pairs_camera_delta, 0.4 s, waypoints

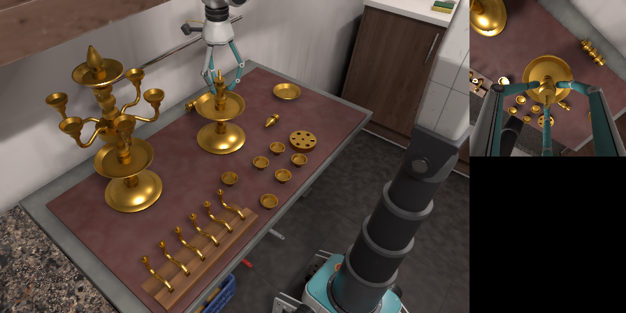R -45 -204 1023, 0 71 70, 54 -59 60, 41, tips 0 -26 199, 21 14 199, -27 13 200. Base. Camera 791, 1 -71 -70

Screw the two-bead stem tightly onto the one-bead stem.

position x=+1 y=+0 z=+1 rotation rx=+0.3 ry=-40.0 rz=-39.6 grip=+4 thumb thumb_x=+0 thumb_y=-2 thumb_z=+0 index index_x=+4 index_y=+2 index_z=+0 middle middle_x=+0 middle_y=+1 middle_z=+0 | base forward=+0 left=+0 turn_left=+0.0
